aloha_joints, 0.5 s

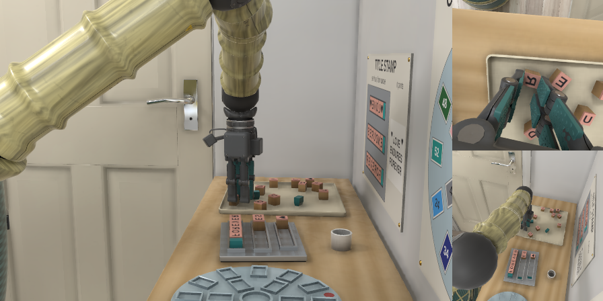R joints 130 20 50 104 -56 -63 -72, 701 1 834, 0 0 -100, 72 70 0, 22. Torso joints 419. Camera 147 -1005 1150, 45 87 -18, 89 -46 -1
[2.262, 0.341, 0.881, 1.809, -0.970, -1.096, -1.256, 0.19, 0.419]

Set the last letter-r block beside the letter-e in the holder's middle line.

[2.278, 0.351, 0.898, 1.800, -0.953, -1.129, -1.263, 0.16, 0.418]
